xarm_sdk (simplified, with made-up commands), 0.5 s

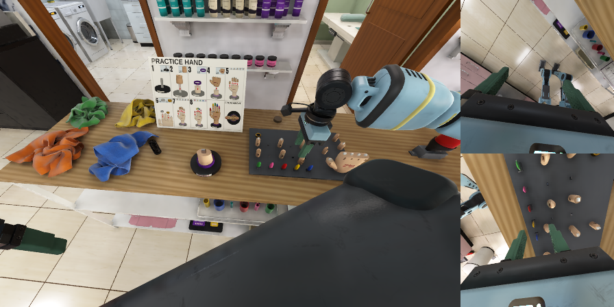R 394 -386 922, 1 0 -100, 88 -47 1, 46. L 327 263 1032, 0 0 -100, 0 -100 0, 110. Base. Head -24 51. Camera 180 -31 1312, 57 -26 -78, -41 -91 0
right.set_servo_cartesian([394.1, -386.2, 921.9, 179.6, -0.2, 61.9])
right.set_gripper_position(355)
left.set_servo_cartesian([327.4, 263.5, 1032.3, 179.9, 0.0, 0.1])
left.set_gripper_position(850)
base.move(0.0, 0.0, 0.0)
head.move(-24.1, 51.1)

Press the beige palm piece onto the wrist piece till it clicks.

right.set_servo_cartesian([338.2, -494.2, 935.6, 179.9, -0.2, 61.7])
left.set_servo_cartesian([327.3, 263.4, 1032.4, 180.0, 0.0, 0.1])
